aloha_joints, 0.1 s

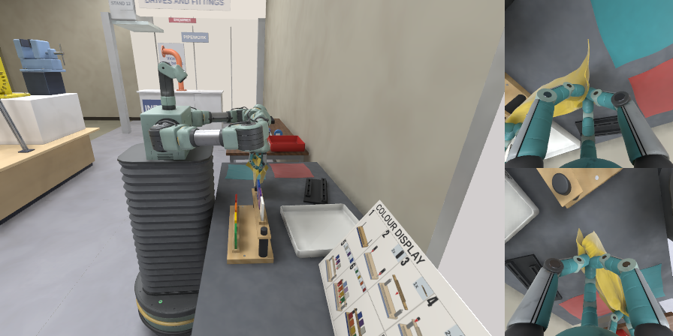R joints 97 28 -90 110 -119 111 108, 448 -93 175, 0 0 -100, -46 89 0, 0, tips 0 -6 145, 5 6 140, -7 7 145. L joints 87 27 -76 108 -135 128 123, 457 89 175, 0 -1 -100, 4 100 -1, 4, tips 0 2 144, 12 -9 144, -11 -8 143. Torso joints 341. Base. Camera 314 -1198 617, 8 93 -37, 100 -8 1
[1.513, 0.463, -1.330, 1.885, -2.355, 2.233, 2.150, 0.03, 0.000, 0.002, 0.144, 0.012, -0.009, 0.144, -0.011, -0.008, 0.143, 1.691, 0.496, -1.570, 1.922, -2.083, 1.932, 1.890, 0.00, 0.000, -0.006, 0.145, 0.005, 0.006, 0.140, -0.007, 0.007, 0.145, 0.341, 0.000, 0.000, 0.000]

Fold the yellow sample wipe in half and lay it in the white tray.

[1.524, 0.449, -1.345, 1.816, -2.350, 2.215, 2.094, 0.00, 0.000, -0.012, 0.135, -0.005, 0.003, 0.133, 0.005, 0.003, 0.132, 1.692, 0.486, -1.574, 1.879, -2.082, 1.932, 1.879, 0.02, 0.000, 0.009, 0.135, -0.004, -0.002, 0.133, 0.013, -0.007, 0.130, 0.341, 0.000, 0.000, 0.000]
